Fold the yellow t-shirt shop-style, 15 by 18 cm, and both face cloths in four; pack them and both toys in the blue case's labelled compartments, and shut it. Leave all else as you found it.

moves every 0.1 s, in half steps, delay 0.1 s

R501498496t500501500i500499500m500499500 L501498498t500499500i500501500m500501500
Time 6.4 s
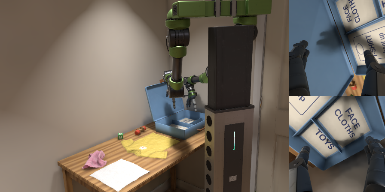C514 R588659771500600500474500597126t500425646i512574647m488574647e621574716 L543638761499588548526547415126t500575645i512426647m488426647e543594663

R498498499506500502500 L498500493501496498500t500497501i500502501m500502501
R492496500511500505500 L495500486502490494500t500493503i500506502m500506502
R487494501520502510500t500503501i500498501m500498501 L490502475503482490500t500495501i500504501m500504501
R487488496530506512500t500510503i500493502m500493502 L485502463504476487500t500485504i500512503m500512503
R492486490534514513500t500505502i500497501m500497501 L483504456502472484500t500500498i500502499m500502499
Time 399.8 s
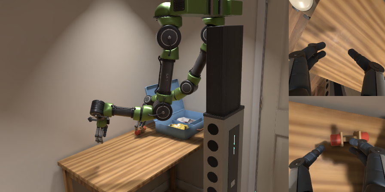C514 R474679719472590533552485584057t500462646i512536646m488536647e566590675 L426645597488598515523488597052t500535645i512466646m488466646e515599573

R495530511t500506499i500496499m500496499
R495528511t500502500i500498500m500498500
R495522509t500506499i500495500m500495500
R498516506t500499500i500500501m500500501
hold
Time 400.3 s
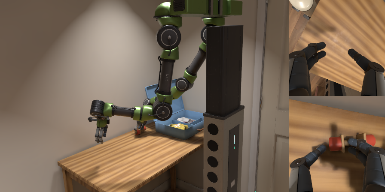C514 R473685722472590533552485584049t500467645i512533646m488533646e559585680 L426645597488598515523488597052t500535645i512466646m488466646e515599573

R502502501m500501500
hold
Rt500503501i500497500m500497500
Rt500505499i500495499m500495499
Rt500513497i500489498m500490498
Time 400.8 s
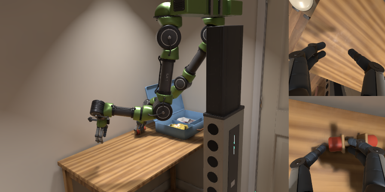C514 R473686722472590534552485584048t500467645i512533647m488531647e558584680 L426645596488598515523488597052t500535645i512466646m488466646e515599573

Rt500520494i500483496m500484496
Rt500500501i500498501m500499501
hold
Rt500499502i500500501m500500501
Rt500510498i500493499m500492498
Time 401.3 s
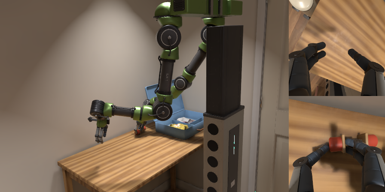C514 R472686722472590534552485584038t500472645i512527646m488527647e558584680 L426645596488598515523488597052t500535645i512466646m488466646e515599573

R502500501t500513497i500491498m500490498
Rt500516494i500486496m500487496
Rt500518493i500484496m500486496
Rt500519492i500483495m500484495
Rt500519493
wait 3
R506482493
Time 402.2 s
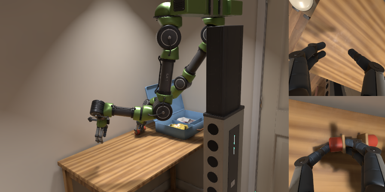C514 R472686722473590534552484584031t500477644i512525646m488524646e558584680 L426645596488598515523488597052t500535645i512466646m488466646e515599573

R509462488
R517438478
R527424470
R544422462
R559428460
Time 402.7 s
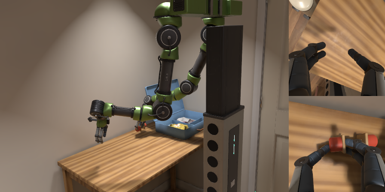C514 R476674717472590533552485584031t500477644i512525646m488524646e571592671 L426645596488598515523488597052t500535645i512466646m488466646e515599573

R572436458
R583442456
R590450458
R593458463
R589468471500502500500
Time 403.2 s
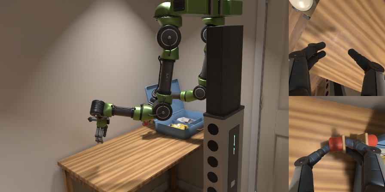C514 R493662708472590533552485584031t500477644i512525646m488524646e591599660 L426645597488598515523488597052t500535645i512466646m488466646e515599573

R584476482500504500500
R580484495500508500500
R581488508500510500500
R586490519500512500500
R590492529500512500500
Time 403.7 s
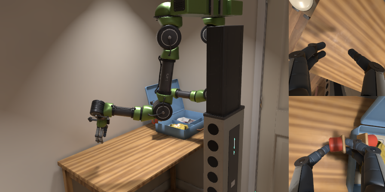C514 R511658708474590535556485581031t500477644i512525646m488524646e605599651 L426645597488598515523488597052t500535645i512466646m488466646e515599573

R595494539500512500500
R597494545501512498500
R600494550501514498500
R600494552502514499500
R598498552500514500500
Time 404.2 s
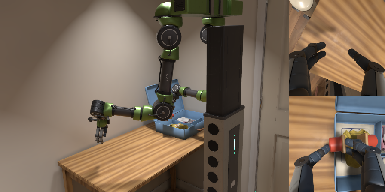C514 R532657717477590537564485576031t500477644i512525646m488524646e610598643 L426645597488598515523488597052t500535645i512466646m488466646e515599573

R596498551502512501500
R594500549
R593500548501504498500
R590502550501502498500
R591504552
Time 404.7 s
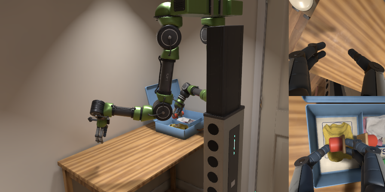C514 R552657728479590538568486572031t500477644i512525646m488524646e607598639 L426645596488598515523488597052t500535645i512466646m488466646e515599573

R591506552
R593508553
R591510552
R590512552
R586512550
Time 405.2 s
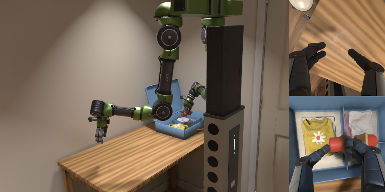C514 R571659740479590538568485572031t500477644i512525646m488524646e602599646 L426645597488598515523488597052t500535645i512466646m488466646e515599573

R582514548
R580518543
R575526537
R570544532
R565558528
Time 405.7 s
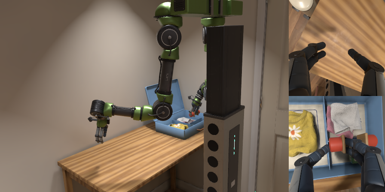C514 R588664749479590538568485572031t500477644i512525646m488524646e602599656 L426645597488598515523488597052t500535645i512466646m488466646e515599573

R552560521
R540548513
R523528506
hold
R502502499t500518494i500483495m500483495
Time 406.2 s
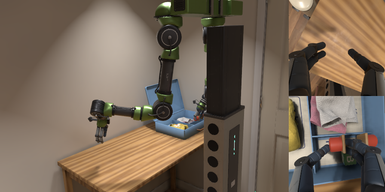C514 R596674752479590538568485572031t500477644i512525646m488524646e603599662 L426645597488598515523488597052t500535645i512466646m488466646e515599573

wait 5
R501498498
hold
hold
R500504500
R500512500
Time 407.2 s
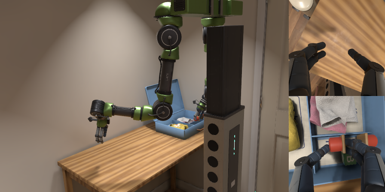C514 R596674752480590538568485572031t500476644i512525646m488523646e603599662 L426645597488598515523488597052t500535645i512466646m488466646e515599573

R500520500
R500526500
R500530500
R502530501
R502530499
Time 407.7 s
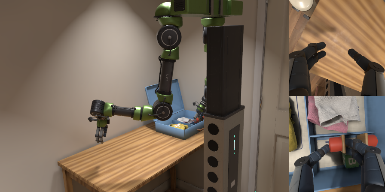C514 R595679753479590538568485572031t500476644i512525646m488523646e603599664 L426645597488598515523488597052t500535645i512466646m488466646e515599573

R502528499
R501524498
R500518500t500514496i500487497m500488496
R501510498t500505499i500496499m500496499
Rt500499500i500501500m500501500
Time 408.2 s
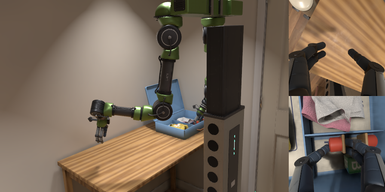C514 R595685753479590538568485572031t500476645i512525646m488523646e604598666 L426645597488598515523488597052t500535645i512466646m488466646e515599573

Rt500498500i500503500m500502500
Ri500502500
hold
Rt500497500i500503501m500503500
Ri500504501
Rt500498500i500505501
R502500499
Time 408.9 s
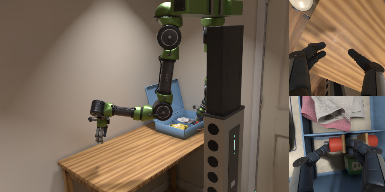C514 R595685753480590539568485572040t500471645i512528646m488528646e604598666 L426645597488598515523488597052t500535645i512466646m488466646e515599573

Rt500498500i500506501m500502500
Rt500497500i500506501m500503500
Ri500506501
Ri500505501
Rt500499501
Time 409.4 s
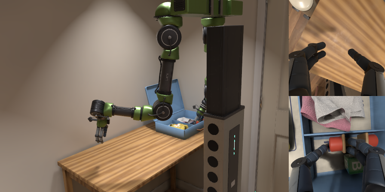C514 R596685753480590538568485572048t500468645i512535647m488531646e604598666 L426645597488598515523488597052t500535645i512466646m488466646e515599573

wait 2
R501488498i500501500
R503474497
R503458497i500497500
R503450497i500496500
R501446498499504502500
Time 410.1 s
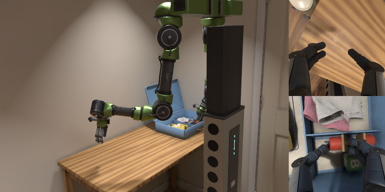C514 R596680752480590538568485572048t500468646i512535647m488531646e603599663 L426645597488598515523488597052t500535645i512466646m488466646e515599573

R496446499498510501500
R486450498497514503500
R476452498497518503500
R465454499497520503500
R457456497496520505500
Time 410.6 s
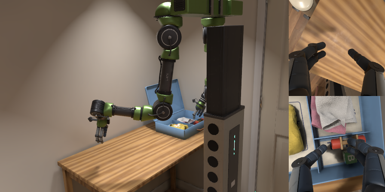C514 R593669752482591538574487566047t500468646i512532647m488531646e602599659 L426645597488598515523488597052t500535645i512466646m488466646e515599573

R459466497497516503500
R468476497499512504500
R482486499
R492492500
hold
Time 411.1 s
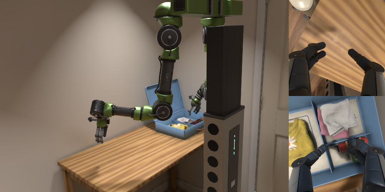C514 R586663752484591539581490558047t500468646i512532647m488531646e601599656 L426645597488598515523488597052t500535645i512466646m488466646e515599573

hold
hold
R500500500 B500500499
R491500502 B499500497
R482500503500498500500 B498500494
R472498505500496500500 B496500490
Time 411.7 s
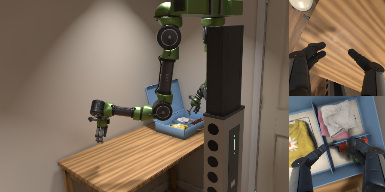C514 R586663752484591539581490558047t500468646i512532647m488531646e602599655 L426645598488598515524488596052t500535645i512466646m488466646e515599573

R461498506500494500500 B495499487
R450498507500492500500 B494499484
R444500509499490502500 B493499482
R437500512499490502500 B492500479
R430498514499488502500 B492499478
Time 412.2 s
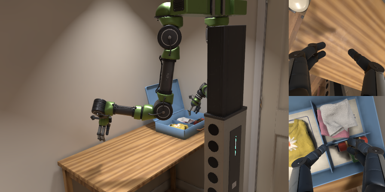C514 R587663752484591538581490558047t500468646i512532647m488531646e608599655 L429645605489598516529488595052t500535645i512466646m488466646e516599575

R426498513500488500500 B492499477
R424498512500488500500 B492499477
R424500512500488500500 B492500477
R426498513502490501500 B492499478
R430498512502490501500 B492499479
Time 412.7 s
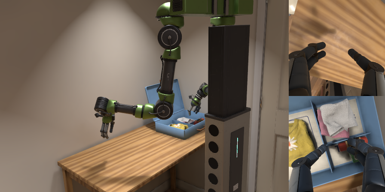C514 R586663752484591538581490558047t500468646i512532647m488531646e614599655 L433645614490598517537488592052t500535645i512466646m488466646e518599577

R437498510499490502500 B493499481
R444498509499490502500 B494500483
R452500508 B495500485
R461498508500494500500 B496500488
R472500503500496500500 B497499492
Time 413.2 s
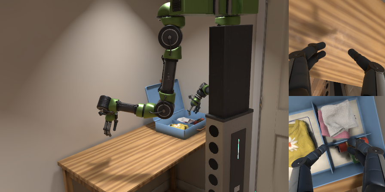C514 R586663752484591538581490558047t500468646i512532647m488531646e618598656 L437645621491598517543488590052t500535645i512466646m488466646e519599579

R483498502 B499499496
hold
hold
hold
hold
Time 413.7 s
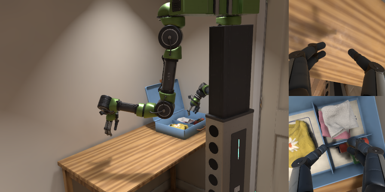C514 R585663752484591538581490558047t500468646i512532647m488531646e619598656 L437645622491598517543488589052t500535645i512466646m488466646e519599580

hold
R500498494498506501500t500499500m500501501
R494498490493514504500t500498500i500501500m500502501
R490498485490524508500m500502500
R484498481487530509500t500497500i500502500m500502500
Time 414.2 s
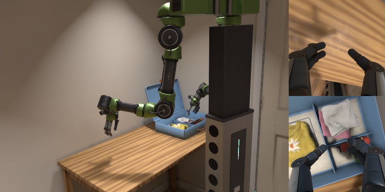C514 R584663751485592536585493553049t500467646i512533647m488533647e619598655 L437645622491598517543488589052t500535645i512466646m488466646e519599579

R484500477485534508500
R484500477483536510500t500497500i500503500m500503500
R484498477483536510500
R482498476485536510500t500497500i500503500m500503500
R483498472485536510500
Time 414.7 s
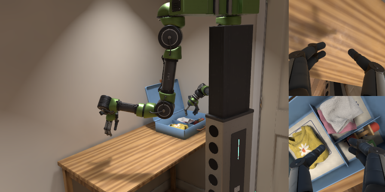C514 R580663746487595529596504529056t500463646i512536647m488536647e619598651 L437645622491598517543488589052t500535645i512466646m488466646e519599579

R483498472485536510500t500497500i500503500m500503500
R483498472485536510500
R481500472485534510500t500498500i500503500m500503500
R481498472485534510500
R481498472485536510500t500498500i500503500m500503500
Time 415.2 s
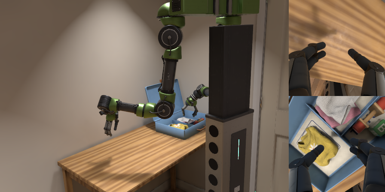C514 R576663741487597521599513502062t500460646i512539647m488539647e619599646 L437645622491598517543488589052t500535645i512466646m488466646e519599579

R481498470483536510500t500498500m500502500
R479500469483536510500
R479502469486536506500
R477506469489538503500
R477510469490538499500
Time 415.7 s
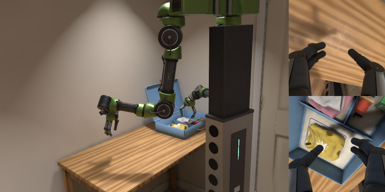C514 R571664734486598514595517473065t500458646i512541647m488541647e621599640 L437645622491598517543488589052t500535645i512466646m488466646e519599579

R478518467490538497500
R478522467490538497500
R477528465490540497500
R477532463490540499500
R475532462490538499500
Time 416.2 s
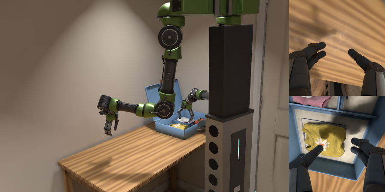C514 R566669727491599509583512445065t500458646i512541647m488541647e622599636 L437645622491598517543488589052t500535645i512466646m488466646e519599580

R479528469492532500500
R484520477494524498500
R492512485
hold
hold
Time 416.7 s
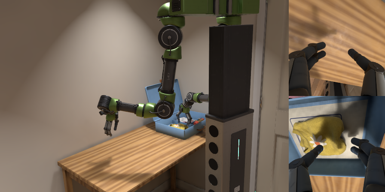C514 R563673722494600506573509432065t500458646i512541647m488541647e623599635 L437645622491598517543488589052t500535645i512466646m488466646e519599580

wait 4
R504498501
hold
hold
hold
R502506499i500499500
R502514499t500501500m500499500
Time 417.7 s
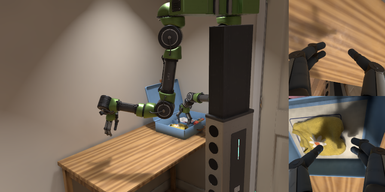C514 R563673722493600506573509432065t500458646i512541647m488541647e623599635 L437645622491598517543488589052t500535645i512466646m488466646e519599580

R503524497501500502500t500504500i500497500m500497500
R503530497t500502500i500498500m500498500
R503532497t500506499i500495499m500495499
R504534499502500501500t500501500i500499500m500499500
R502534499i500499500
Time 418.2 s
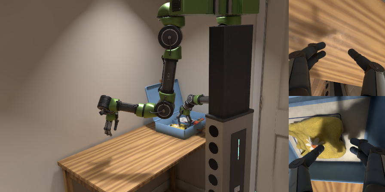C514 R563679722493599507573510432058t500463645i512537646m488537646e623599636 L437645622491598517543488589052t500535645i512466646m488466646e519599580

R503534497501502502500t500499500m500499500
R503534497503500503500i500499500m500499500
R503534497t500501500
R502528499i500499500
R502520499
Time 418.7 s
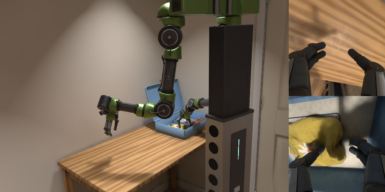C514 R563686722491599508573512432058t500462645i512537647m488537646e622599637 L437645622491598517543488589052t500535645i512466646m488466646e519599580

R502512499
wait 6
Rt500501500
hold
hold
hold
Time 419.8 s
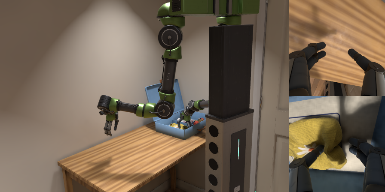C514 R563688722491599509573513432057t500463645i512537647m488537646e622599638 L437645622491598517543488589052t500535645i512466646m488466646e519599580

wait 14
Rt500502501
hold
hold
Rt500501500
hold
hold
hold
Rt500501499
hold
hold
hold
hold
hold
hold
hold
Rt500500501
hold
hold
R502502499501500502500t500503500i500497500m500498500
R500502500t500505499i500496500m500497500
R499504502501500502500t500517496i500488498m500488498
R498502501501500502500t500505500i500495500m500495500
R498502501501500502500i500498500m500498500
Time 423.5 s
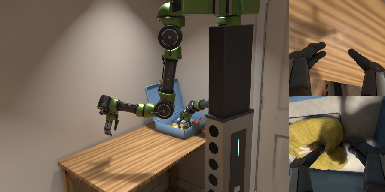C514 R563688722489599510572515433042t500471644i512530646m488530646e622599638 L437645622491598517543488589052t500535645i512466646m488466646e519599580

R498502501501500502500t500506500i500494500m500495500
R497502503501500502500t500501501i500498501m500498501
R497502503503500503500t500506499i500494499m500494499
R497502503t500500501i500499501m500498501
R497502503503500503500t500508498i500493498m500494498
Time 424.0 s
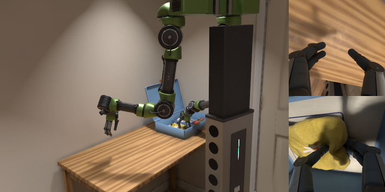C514 R562688723487598512572518433033t500475644i512525646m488526646e622599638 L437645622491598518543488589052t500535645i512466646m488466646e519599580

R497500503t500519494i500485496m500485496
R497500503503500503500t500529487i500476491m500476492
R498500501503500505500t500528486i500477491m500477492
R498500501503500505500t500517492i500484495
R499500502505500505500t500512496i500490498m500488497
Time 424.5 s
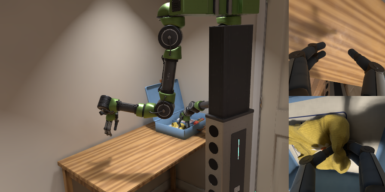C514 R561689724485598514572521433002t500492639i512509642m488512643e622599638 L437645622491598517543488589052t500535645i512466646m488466646e519599580

R499502504505500505500
R497502503507500506500
R497502503507500506500t500514493i500488495m500486495
R497502503506500508500t500515493
R497502503508500508500t500514493
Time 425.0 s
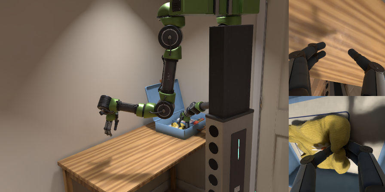C514 R560689725481597518571526434002t500492641i512509643m488512644e622599637 L437645622491598518543488589052t500535645i512466646m488466646e519599580

Rt500514494i500489496m500487495
Rt500513494i500490496
Rt500512495m500488496
Rt500515493i500487495m500486495
Rt500522487i500481491m500479491
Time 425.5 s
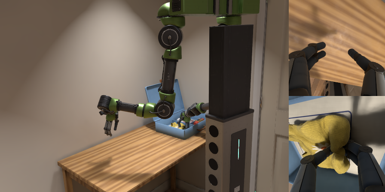C514 R560689725478595521570530435001t500492641i512508644m488511644e622599637 L437645622491598518543488589052t500535645i512466646m488466646e519599580

Rt500524486i500480490m500478490
Rt500524485
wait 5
R500490500
R499478502
R499462504501500502500
R496452505503500503500
R496446505
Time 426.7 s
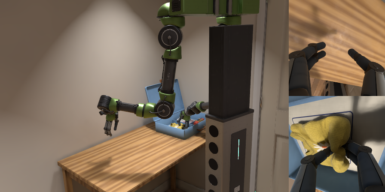C514 R559684726477595521570531435000t500492641i512508644m488511644e623599635 L437645622491598517543488589052t500535645i512466646m488466646e519599580

R495446505503500503500
R492446508
R489448511503500503500
R486450515503500503500
R483452516503500505500
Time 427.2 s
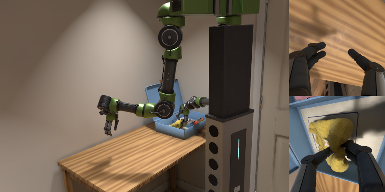C514 R557672728476594523569534436000t500492641i512508644m488511644e624599633 L437645622491598517543488589052t500535645i512466646m488466646e519599580

R478452519503500505500
R478452521503500505500
R475454524
R475456524503500503500
R475458524503500503500
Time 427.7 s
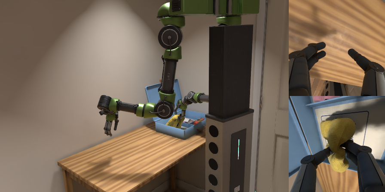C514 R552663733473593525568537437000t500492641i512508644m488511644e623599636 L437645622491598517543488589052t500535645i512466646m488466646e519599580

R475460524505500504500t500524485
R475462524505500505500
R472462526
R472464527503500505500
R469466529503500505500
